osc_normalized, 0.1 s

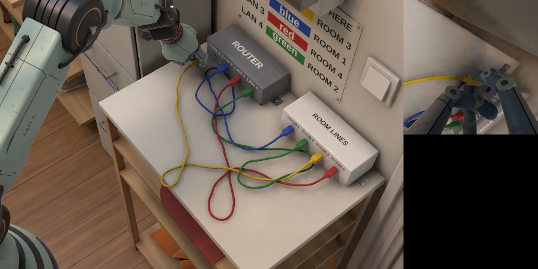R 560 372 36, 41 9 -91, 89 21 42, 21, tips 0 28 102, 13 4 147, -13 4 147. Base. Camera 156 -559 1149, 24 53 -82, 91 -42 0

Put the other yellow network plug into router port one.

[0.014, -0.007, 0.001, 0.000, 0.001, -0.007, 0.91, 0.000, 0.000, 0.000, 0.000, 0.000, 0.000, 0.000, 0.000, 0.000, 0.000, 0.000, 0.000]
